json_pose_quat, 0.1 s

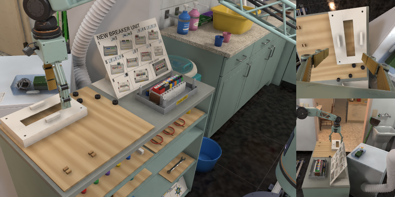R 871 605 948, -2 -2 -100, 97 -25 -1, 142. Base. Camera 85 1038 1511, 52 -65 -55, -75 -65 6
{"arm": {"position": [0.871, 0.605, 0.948], "rotation": [0.001, 0.789, 0.614, -0.013], "gripper": 0.142}, "base": [0.000, 0.000, 0.000]}

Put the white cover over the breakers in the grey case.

{"arm": {"position": [0.889, 0.642, 0.929], "rotation": [0.000, 0.735, 0.678, 0.001]}}
